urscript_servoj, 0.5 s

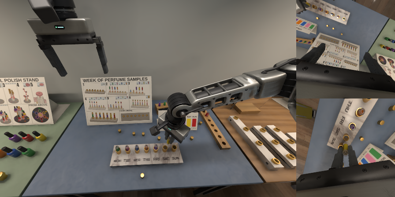R joints 95 42 -114 127 -99 72 -38, 325 -141 130, 0 -1 -100, 83 55 0, 15. L joints 120 32 -92 89 -64 104 -120, 432 131 423, 0 0 -100, 0 100 0, 110. Torso joints 446. Base. Camera 124 -13 548, 76 -12 -64, -16 -99 0
servoj([1.6589, 0.7410, -1.9811, 2.2145, -1.7365, 1.2586, -0.6702]) # right
rq_move(221) # right
servoj([2.1013, 0.5533, -1.6035, 1.5515, -1.1161, 1.8200, -2.0926]) # left
rq_move(0) # left
set_torso([0.446])
set_base([0.000, 0.000, 0.0000])

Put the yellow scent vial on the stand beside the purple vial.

servoj([1.6378, 0.7006, -1.9795, 2.2008, -1.7519, 1.2481, -0.6375]) # right
rq_move(255) # right
set_base([0.000, 0.000, 0.0001])
